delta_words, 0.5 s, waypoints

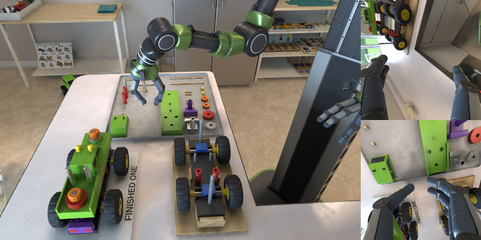R -107 498 730, 8 100 -1, 100 -8 -2, 26, tips 0 -22 145, 12 21 147, -12 21 146. L 426 467 533, -66 72 -23, 68 69 23, 126, tips 0 75 145, 12 -74 147, -12 -74 147. Base. Camera 1567, 0 63 78, 100 0 0

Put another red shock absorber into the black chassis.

R left 122 down 9 away 167 cw 21 tipleft 1 close 1t500500500i500500500m500500500 L right 0 B500500500
